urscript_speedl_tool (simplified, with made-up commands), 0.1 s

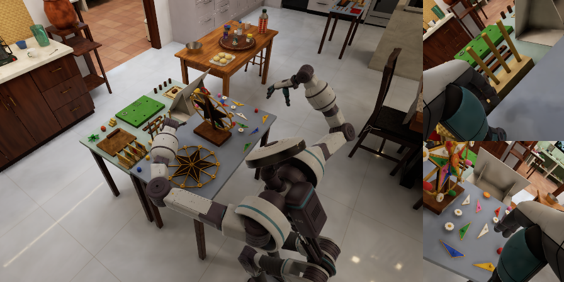R 418 994 1344, 0 100 0, -79 0 62, 119, tips 21 -14 152, 30 130 154, 6 130 155. L -319 1221 1235, -3 100 4, 58 4 -81, 42, tips 22 -27 153, 34 -89 154, 9 -89 155. Base. Camera 2085, -1 71 70, 100 2 0

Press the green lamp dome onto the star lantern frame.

right: speedl(in_tool([0.000, 0.000, 0.000, 0.00, 0.00, 0.00]), a=5)
right: rq_move(0)
right: set_thumb([0.000, 0.000, 0.000])
right: set_index([0.000, 0.000, 0.000])
right: set_middle([0.000, 0.000, 0.000])
left: speedl(in_tool([0.000, 0.000, 0.000, 0.00, 0.00, 0.00]), a=5)
left: rq_move(165)
left: set_thumb([0.000, 0.000, 0.000])
left: set_index([0.000, 0.000, 0.000])
left: set_middle([0.000, 0.000, 0.000])
set_base([0.000, 0.000, 0.00])
